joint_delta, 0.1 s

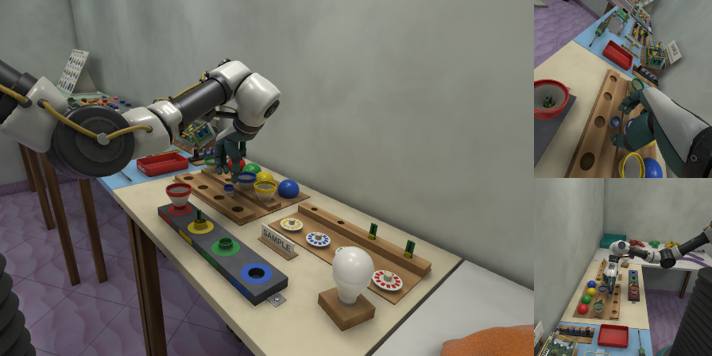R joints 36 24 73 55 -93 -61, 546 -321 75, -1 1 -100, 50 87 0, 46, tips 15 16 124, 24 77 126, 6 77 126, -10 40 66, -21 39 60. Torso joints 374. Base. Camera -51 -738 372, 82 42 -39, 48 -88 4

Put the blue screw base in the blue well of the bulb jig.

R514479477474515497501t500500500i500501500m500500500r500500500l500500500
